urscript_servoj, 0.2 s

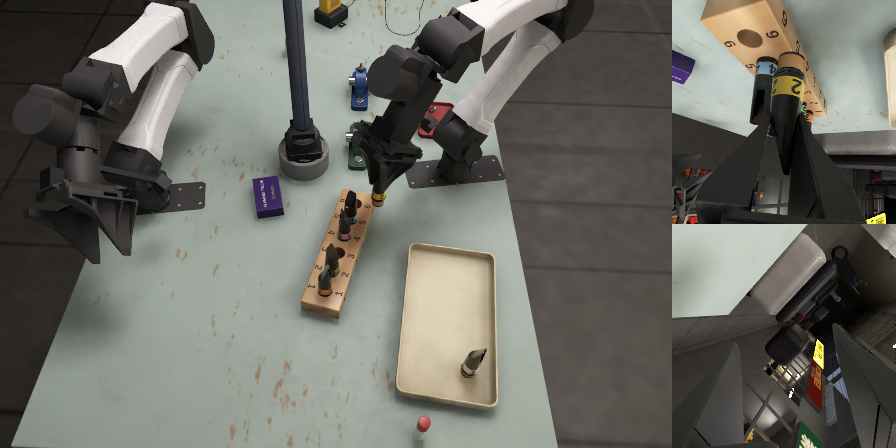R joints -26 -68 155 32 66 26, 271 -307 137, 90 1 -43, 26 79 56, 75. L joints 63 -41 138 46 95 5, 165 119 111, 35 -49 -80, 83 56 1, 21. Camera 722 -33 771, -59 8 -81, 13 99 1
servoj([-0.4511, -1.1893, 2.7032, 0.5500, 1.1599, 0.4558]) # right
rq_move(0) # right
servoj([1.0960, -0.7144, 2.4143, 0.7989, 1.6547, 0.0933]) # left
rq_move(183) # left

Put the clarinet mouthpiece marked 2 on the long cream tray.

servoj([0.8404, -0.6799, 2.3997, 0.7790, 1.5196, -0.0860]) # left
rq_move(194) # left
